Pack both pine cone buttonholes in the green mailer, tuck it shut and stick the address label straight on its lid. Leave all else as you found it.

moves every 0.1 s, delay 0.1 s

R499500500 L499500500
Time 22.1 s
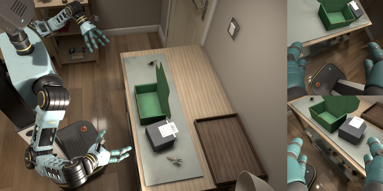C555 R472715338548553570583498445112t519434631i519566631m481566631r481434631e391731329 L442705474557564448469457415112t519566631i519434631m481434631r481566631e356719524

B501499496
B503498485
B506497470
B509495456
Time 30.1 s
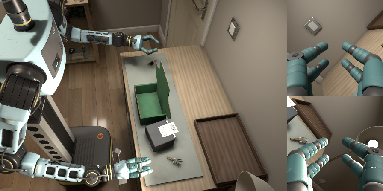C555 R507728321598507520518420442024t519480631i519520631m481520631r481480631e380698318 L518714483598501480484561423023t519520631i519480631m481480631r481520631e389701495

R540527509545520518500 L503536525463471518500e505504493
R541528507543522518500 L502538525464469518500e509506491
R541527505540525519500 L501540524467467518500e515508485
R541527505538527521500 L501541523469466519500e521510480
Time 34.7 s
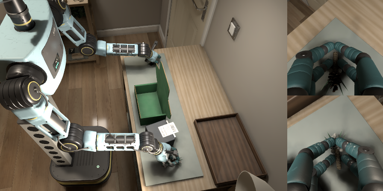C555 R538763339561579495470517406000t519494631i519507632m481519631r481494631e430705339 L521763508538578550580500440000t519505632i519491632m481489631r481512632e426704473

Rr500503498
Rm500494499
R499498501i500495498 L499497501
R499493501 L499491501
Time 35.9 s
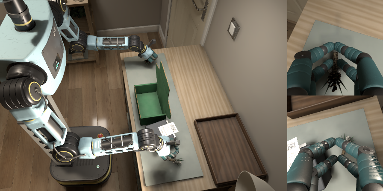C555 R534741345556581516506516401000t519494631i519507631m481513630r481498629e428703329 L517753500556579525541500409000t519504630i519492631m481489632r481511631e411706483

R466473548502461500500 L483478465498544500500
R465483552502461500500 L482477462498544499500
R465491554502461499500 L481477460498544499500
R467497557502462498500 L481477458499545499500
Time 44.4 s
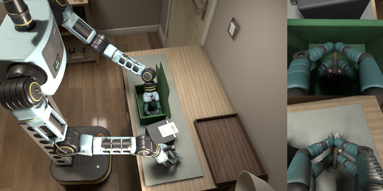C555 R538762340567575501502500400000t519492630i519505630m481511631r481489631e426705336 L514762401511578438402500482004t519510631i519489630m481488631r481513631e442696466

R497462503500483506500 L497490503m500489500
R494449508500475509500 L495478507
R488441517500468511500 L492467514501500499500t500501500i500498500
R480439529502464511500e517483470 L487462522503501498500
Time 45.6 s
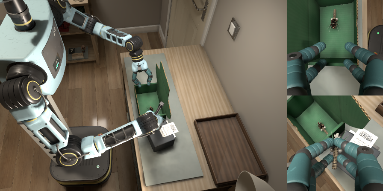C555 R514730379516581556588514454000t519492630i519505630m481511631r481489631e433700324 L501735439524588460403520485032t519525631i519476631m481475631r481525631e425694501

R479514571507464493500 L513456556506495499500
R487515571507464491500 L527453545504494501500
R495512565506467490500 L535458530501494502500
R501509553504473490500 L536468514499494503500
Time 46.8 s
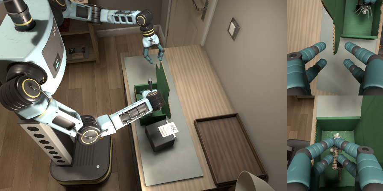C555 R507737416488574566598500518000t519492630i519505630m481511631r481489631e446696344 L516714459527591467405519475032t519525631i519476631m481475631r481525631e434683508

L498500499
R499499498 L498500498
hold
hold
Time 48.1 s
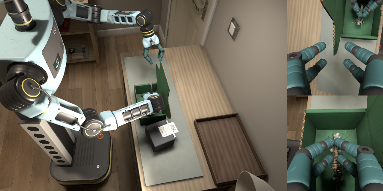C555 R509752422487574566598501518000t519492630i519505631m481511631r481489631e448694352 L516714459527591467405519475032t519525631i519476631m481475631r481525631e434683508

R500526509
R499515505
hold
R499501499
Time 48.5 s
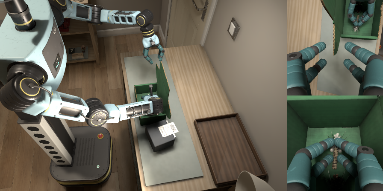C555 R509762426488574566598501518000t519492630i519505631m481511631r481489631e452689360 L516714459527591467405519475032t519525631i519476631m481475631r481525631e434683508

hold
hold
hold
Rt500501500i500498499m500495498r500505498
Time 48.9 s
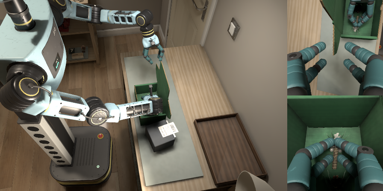C555 R509762426488574566598500518000t519492630i519505631m481511631r481489631e452689361 L516714459527591467405519475032t519525631i519476631m481475631r481525631e434683507

R498499498t500494500i500507500m500503499r500497499
R498498498t500486501i500516501m500511500r500489500
R498495497t500485501i500518501m500513500r500487500
R498483493m500511500r500489500
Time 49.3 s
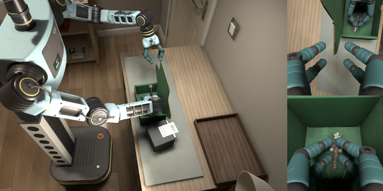C555 R509762426488574566598500517009t519486631i519511631m481514631r481486631e452689360 L516714459527591467405519475032t519525631i519476631m481475631r481525631e434683508

R497470488m500506500r500494500
R494457483499501499500
R492449478497502498500
R490442469494503496500
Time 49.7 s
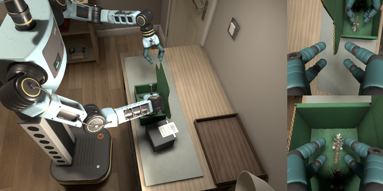C555 R509754423489575566599500517032t519476631i519524632m481524631r481476631e448694353 L516714459527591467405519475032t519525631i519476631m481475631r481525631e434683508

R490439460493504495500
R494440451492504495500
R501444445492504495500
R515450442491503495500
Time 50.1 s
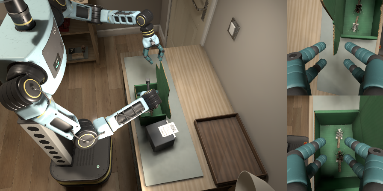C555 R507734410497580560599495512032t519476631i519524632m481525631r481476631e443698339 L516714459527591467405519475032t519525631i519476631m481475631r481525631e434683508

R527457442491502494500
R540465446490502493500
R548472452489502492500
R547482464489502492500
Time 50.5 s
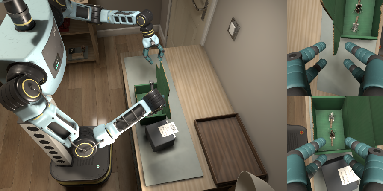C555 R515719391505586551599489510032t519476631i519524632m481525631r481476631e447693329 L516714459527591467405519475032t519525631i519476631m481475631r481525631e434683507

R539490475490502493500
R524496486493501495500
R511499494
R503499498
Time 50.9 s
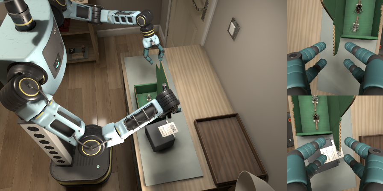C555 R529714380512591541598482510032t519476631i519524632m481525631r481476631e454685328 L516714459527591467405519475032t519525631i519476631m481475631r481525631e433683508

hold
hold
hold
R502507504500500499500t500506500i500494500m500495500r500505500 L503507498t500494500i500505500m500505500r500494500
R504515508 L507514496
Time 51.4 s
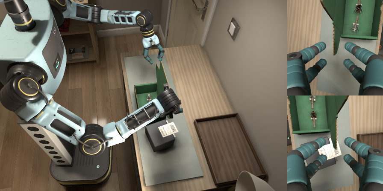C555 R530714380513591539598481510032t519476631i519524632m481525631r481476631e455685329 L516714459527591467405519475032t519525631i519476631m481475631r481525631e433683508

R505521510501500499500t500506500i500494500m500495500r500505500 L508520494t500494500i500505500m500505500r500494500
R504522510t500505500i500494500m500495500r500505500 L507522492t500495500i500505500m500505500r500494500
R501521509m500495500r500505500 L504521492i500505500m500505500
R498518508t500504499i500494498m500495499r500506499 L501519492t500496498i500506498m500506498r500494498
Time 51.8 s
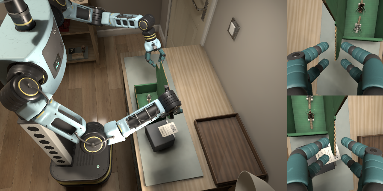C555 R532720383514591540598481510018t519483631i519518632m481519631r481481631e455686331 L519720457527591467405519475020t519517631i519481631m481481631r481518631e435685505

R497512505t500501500i500499500m500498500r500502500 L499512495t500499500i500502500m500503500r500499500
Rm500499500 Lm500501500
Rt500499500i500501500
L499500499
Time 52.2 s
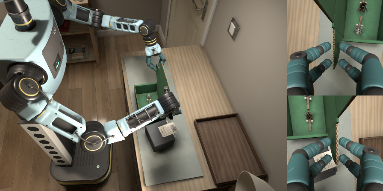C555 R532725385514590540598480510013t519485631i519514631m481515631r481485631e454687333 L519725455527591467405519475013t519515631i519485631m481485631r481515631e435686503

hold
hold
R498499499500502500500t500505500i500496500m500495500r500505500 L498499500500499500500t500495500i500505500m500504500r500495500
R497499499500504500500 L497499499500497501500
R496500499500506501500t500505500i500496500r500505500 L497499499500494501500t500494500i500505500m500504500r500494500
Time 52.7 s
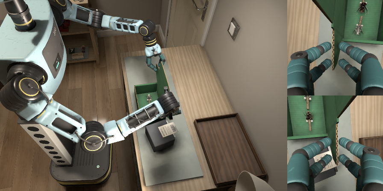C555 R532726385515590540598480508009t519487631i519513631m481513631r481487631e454687333 L519726455527591468405519474009t519513631i519487631m481487631r481513631e435687503

R496500500500507502500t500505500i500496500m500495500r500505500 L496499498500492502500t500494500i500505500m500504500r500494500
R495500500500510502500t500505500i500496500m500495500r500505500 L495499498499489502500t500494500i500505500m500504500r500494500
R493499500500514503500t500501500i500496500m500501500r500505500 L493499498499486503500t500499500i500505500m500499500r500495500
R490499500500520504500t500501500i500499500m500499500r500502500 L491499496498481504500t500496498i500506498m500505498r500495498
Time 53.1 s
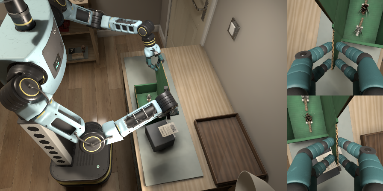C555 R531726385517591538598482499001t519492632i519509631m481510632r481492631e453688333 L518725455528591470408517464000t519507632i519491632m481489631r481507631e434687503

R488499501501525505500t500507497i500492496m500489495r500508496 L489499494498475505500t500490494i500514492m500515493r500488493
R485500503501531506500t500513494i500485492m500479490r500515491 L487499492497469505500t500485492i500521488m500523488r500481488
R484500505502536507500t500516491i500479488m500474486r500520488e487512505 L486499490496464506500t500485492i500521488m500523488
R483499508504540508500t500515492i500480489m500476487r500518489e487512508 L487499487494460506500
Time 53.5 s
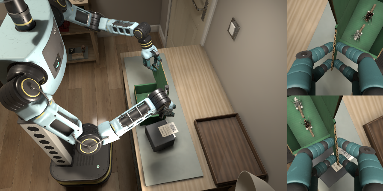C555 R527726385522592533594489468000t518493631i519507630m481510631r481496630e449692333 L515725453531592477423510438000t518507631i519493631m481490631r481503630e432690502

R483499510506541508500 L488500485493458505500r500484490
R484500512507542506500 L489500483492457503500
R484501514508542504500 L490501481491458501500
R485501514509540502500 L491501481491460499500
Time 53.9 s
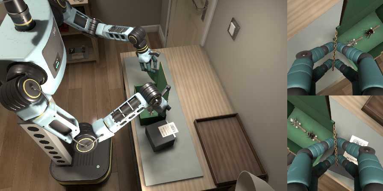C555 R522726388529592526568499427000t518494631i519507630m481509631r481496630e444697336 L511726448535592486462501408000t518507631i519493631m481491630r481504630e429695496

R486502514510537499500 L491502482492464496500e490515478
R486504512510531495500 L491504483493469492500
R485507510510526491500 L489506485494474487500
R483510507510520485500 L486510487495480483500
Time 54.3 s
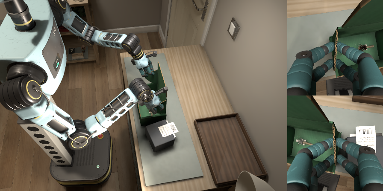C555 R518727393541589521532508405000t518494631i519507630m481508631r481495630e436702342 L509727443545589495503492400000t518507631i519493631m481491630r481505630e425700488

R481514505510514481500 L483513489498486479500
R480517502509509476500 L481517492500491475500
R480520500508505474500 L481519494502495473500
R482521499506502474500e446503481 L483520495503498473500
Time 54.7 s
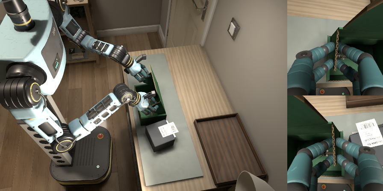C555 R512731394563574521517513402000t518494631i519507630m481508630r481495630e419708341 L504731440566575502518487402000t518507631i519494630m481492630r481505630e412705487

R485520499505500475500 L485520496504500475500e454503497
R488517499503499479500 L488517497504501480500e460503491
R490514500502498484500 L490513497503501485500e468502488
L494508497502501491500e481500492
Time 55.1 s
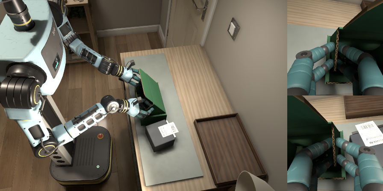C555 R508737393581553524519514403000t518493631i519507630m481508630r481495630e402709336 L500737439584554506515487402000t518507631i519494630m481492630r481505630e397706486

R496504501501499496500 L496504498e491500496
L498502499500501498500
L499501499
hold
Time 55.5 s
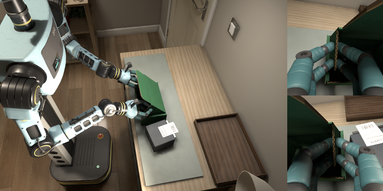C555 R507738393584548525521514403000t519494631i519507630m481508630r481494630e398708336 L499738439587549506514486402000t519507631i519493630m481492630r481505630e392706484

hold
R498500501t500507497i500490496m500489495r500510495
R497500501t500499500i500501500m500499500r500501500
Rt500498500i500502500m500502500r500498500
R495498500t500496500i500504500m500504500r500496500
R487493496t500490500i500509500m500509500r500490500
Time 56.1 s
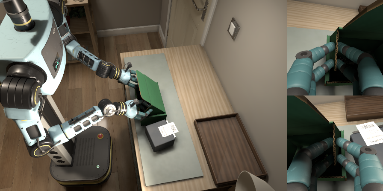C555 R507738393584548525521514403002t519492631i519510630m481510631r481492631e398708336 L499738439587548506514486402000t519507631i519494630m481492630r481505630e392706484

R478487493498499500500i500510500m500510499
R475486492491494499500m500508499r500493500
R477487492481487498500i500502500m500503499
R479487492473482498500m500499500r500498500
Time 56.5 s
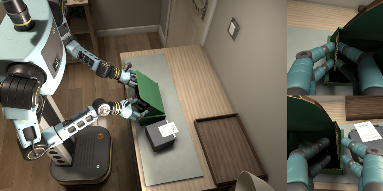C555 R500734391583549525525508403020t519482631i519519631m481520630r481483631e393707332 L498738439587549505514487402000t519507631i519494630m481492630r481505630e392706484

R479485493469479497500e518488458
R478482495467478497500
R478478498466477496500
R480474503466477496500
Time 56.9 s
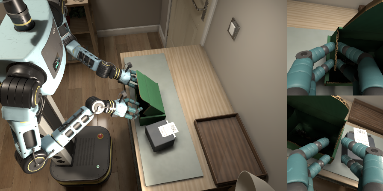C555 R493729389579556526547473416020t519482631i519518631m481519631r481482631e397703319 L499738439587549505514487402000t519507631i519494630m481492630r481505630e392706484

R482470509466476495500
R487467516466477495500
R492466523466477494500
R499465531466478492500e549507528
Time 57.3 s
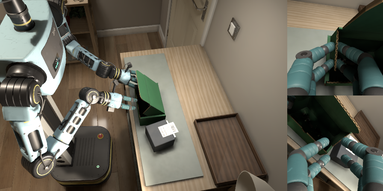C555 R487719392575562523563442449020t519482631i519518630m481519631r481482631e406701314 L499738439587549506514487402000t519507631i519494630m481492630r481505630e392706484

R504466536466479491500
R509469538468481490500
R512475537471483490500
R515488528479488492500
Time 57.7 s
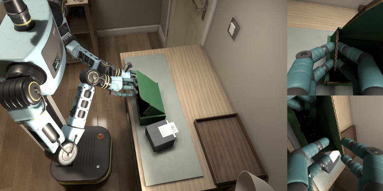C555 R489708404577561517563423493020t519482631i519518630m481519631r481482631e423704326 L499738439587549505514487402000t519507631i519494630m481492630r481505630e392706484

R515501517488493495500
R510506508495497498500
hold
R500501500
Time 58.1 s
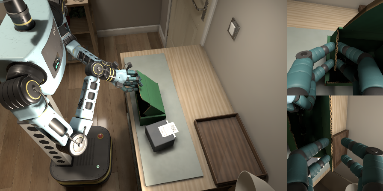C555 R494707411579559514558419510020t519482631i519518630m481519631r481482631e432703334 L499738439587549505514487402000t519507631i519494630m481492630r481505630e392706484

R499500499500500500500
hold
Lt500485492m500519490r500482491
R500501500t500505500i500496500m500496500r500504500
R502503500
R503504500t500505500r500504500
Rt500505500i500496500m500496500r500504500
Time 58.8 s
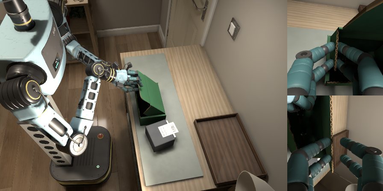C555 R494708411579559514558419510014t519485631i519516631m481516631r481485631e432703334 L499738439587549505514487402000t519507631i519494630m481492630r481505630e392706484

Rt500501500r500504500
Rt500499500i500496500m500496500r500504500
Ri500496500m500496500r500504500
Rr500499500
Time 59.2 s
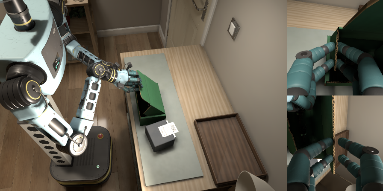C555 R495709411579559514558420510008t519488631i519512630m481513631r481488631e432703334 L499738439587549505514487402000t519507631i519494630m481492630r481505631e392706484

Ri500496501m500496501r500499500
Ri500496501m500496501
Ri500496500m500496500
Rt500503499i500496498m500496498r500505498
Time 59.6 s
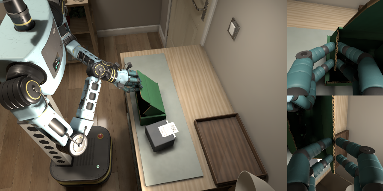C555 R495709411579559514558419510004t519487631i519508631m481508631r481488631e432703334 L499738439587549505514487402000t519507631i519494630m481492630r481505631e392706484

Rt500510496i500487493m500487493r500515494
Rt500515493i500479488m500480488r500524488
Rt500515493i500478486m500479487r500525486
R498499500i500478486m500479487
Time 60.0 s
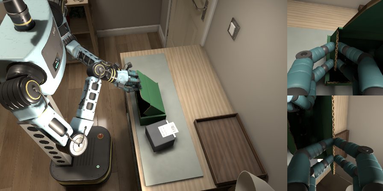C555 R495709411579559514558420510000t519491630i519505630m481504630r481491630e432703334 L499738439587549505514487402000t519507631i519494630m481492630r481505631e392706484

Rt500513494
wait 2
R497500499500501499500 Lt500488494i500515492m500515493r500487493e498501497
R495501499500501498500 L498499499t500496498i500505498m500505498r500495498e495501494
Lt500501500i500499500m500499500r500501500e493501492
R496500499 L496498499t500503500i500497500m500497500r500503500e490501491
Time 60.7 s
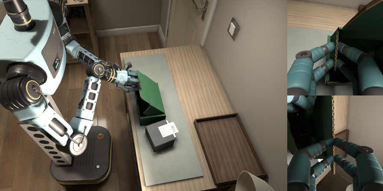C555 R494709411580559514558419510000t519491630i519504630m481504630r481491630e431703334 L498738439587549505513487402000t519507631i519493630m481491630r481506631e391706484

L486492499t500505500i500495500m500495500r500505500e478499488
L476486503t500517500i500483500m500483500r500518500e470495494
R499499500500500500500 L475480521498502502500t500527500i500472500m500468499r500528500
L482478543496504504500t500534500i500465500m500460498r500536500e478480540
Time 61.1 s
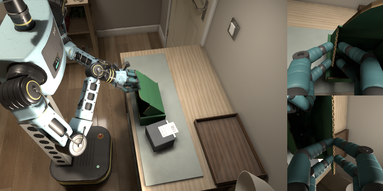C555 R494709410580558514557419509000t519491629i519504630m481504630r481491630e431703334 L495736438587549505513486402012t519515631i519486631m481483631r481512631e385706481

L498479561493508508500t500527500i500470500m500472500r500530500e496472563
L515482568491512511500m500486500e519460581
L536486558489516514500e550453585
L553490541488519516500
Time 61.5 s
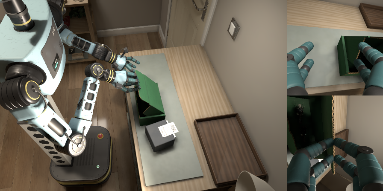C555 R493709410580558514557419509000t519491630i519504630m481504630r481491630e431703334 L492730456583556494506480402082t519550632i519451632m481448631r481548632e382697500

L561497510488519519500
L561502480488520521500m500501500
L553507453488522522500
R498500498 L544509436488524522500
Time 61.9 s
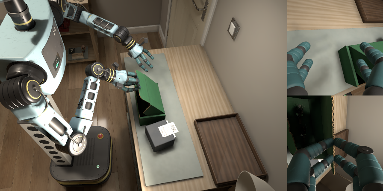C555 R494709411580558513557419510000t519491630i519504630m481505630r481491630e431703334 L511729463565569469491466406087t519552632i519448631m481447631r481551631e408686516

R497501498501500498500 L537510426488524521500
R495502499501500496500 L531511421489523520500
R495504499501500495500 L527512419491521519500
R494505499501500494500 L522513419493519517500
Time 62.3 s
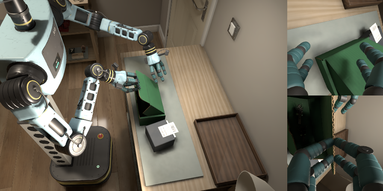C555 R493709411581557514556418509000t519491630i519504630m481505630r481491630e430703333 L526734441535576445478449417087t519552632i519448631m481448631r481551631e435689500

R495505499501500494500 L515513424496515513500
R495505499501500494500 L507513433498511510500
R495504499501500494500 L495512453500507506500
R495505500501499494500 L487510472
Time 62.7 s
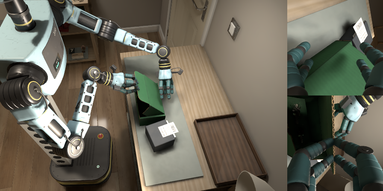C555 R492711410585551514550414508000t519491629i519504630m481505630r481491630e428704331 L533738416510575435473439426087t519552632i519448631m481448631r481551631e455682473

R494509500501500492500e497498491 L487506488
R494513500501500489500e495499490 L492502496501500499500
R493517499502500487500 L496501498501500498500
R492520499502500485500 L497501499501500497500r500501500
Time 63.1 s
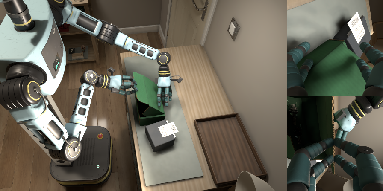C555 R490713410589542515542409506000t519491629i519504630m481505630r481491630e426703328 L529741408506576435472439426087t519552632i519448631m481448631r481551631e455682469

R491523498502500483500 L498500499501500496500
R491526498503500482500 L497500500501500495500
R493529499503500481500 L497500500501500495500
R494531499503500481500 L496500500500500495500
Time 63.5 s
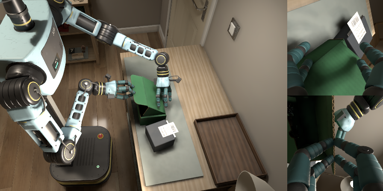C555 R487720409596524516524403503000t519491629i519505630m481505630r481491630e422704325 L529741408510576436469441425087t519552632i519448631m481447631r481552631e453684471

R497531500502499482500 L497500500500500496500
R500530500502499486500 L497500500500500497500
R503528501 L497500500501500497500m500503501
R506527501500500498500
